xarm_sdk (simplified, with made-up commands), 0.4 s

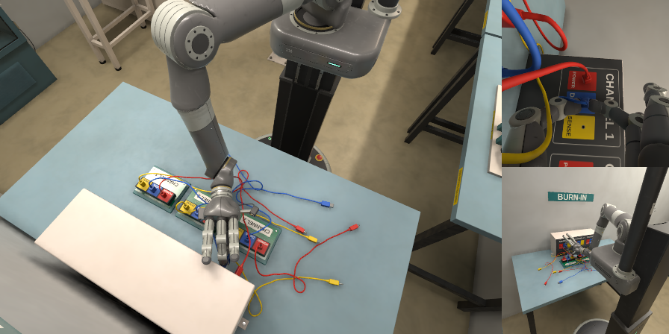R 700 31 126, 87 49 -1, 0 2 100, 8, tips 0 -18 156, 30 107 171, 0 14 160, -30 105 171. Base. Camera 778 134 839, -44 -20 -87, -43 90 1
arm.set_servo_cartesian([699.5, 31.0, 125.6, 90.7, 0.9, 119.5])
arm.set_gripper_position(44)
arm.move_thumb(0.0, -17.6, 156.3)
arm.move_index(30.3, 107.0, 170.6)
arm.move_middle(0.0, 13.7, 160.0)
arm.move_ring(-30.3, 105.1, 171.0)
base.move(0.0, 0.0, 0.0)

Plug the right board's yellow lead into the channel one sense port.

arm.set_servo_cartesian([699.8, 31.4, 125.7, 90.8, 0.9, 119.5])
arm.set_gripper_position(174)
arm.move_thumb(0.0, -30.4, 159.3)
arm.move_index(30.3, 123.4, 157.8)
arm.move_middle(0.0, 25.4, 159.9)
arm.move_ring(-30.3, 124.0, 157.6)
base.move(-0.1, 0.0, 0.0)
